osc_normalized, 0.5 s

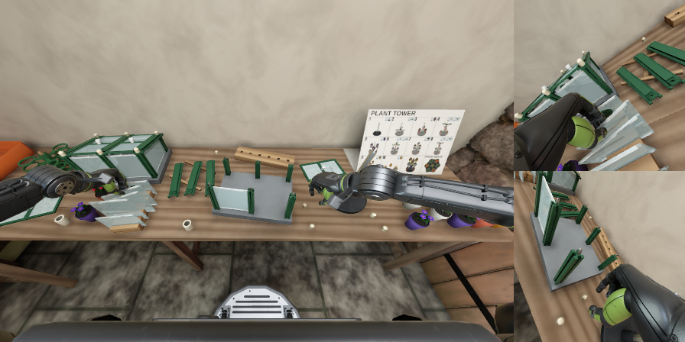R 420 -207 144, 1 0 -100, 87 49 1, 15, tips 15 25 124, 15 67 126, 6 44 74, -10 40 66, -21 39 59. L 460 495 126, 0 0 -100, -99 -11 0, 0, tips 15 -39 124, 23 -52 125, 5 -52 125, -10 -40 59, -21 -40 53. Base. Head 0 49. Camera 100 1 650, 66 0 -75, 0 -100 0

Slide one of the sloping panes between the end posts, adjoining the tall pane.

[0.000, 0.000, 0.000, 0.000, 0.000, 0.000, 0.69, 0.000, 0.000, 0.000, 0.000, 0.000, 0.000, 0.000, 0.000, 0.000, 0.000, 0.000, 0.000, 0.000, 0.000, 0.000, -0.002, 0.001, 0.246, 0.000, 0.000, 0.000, 1.00, 0.000, 0.000, 0.000, 0.000, 0.000, 0.000, 0.000, 0.000, 0.000, -0.003, -0.005, -0.006, -0.001, -0.004, -0.006, 0.000, 0.000, 0.000, 0.000, 0.000]
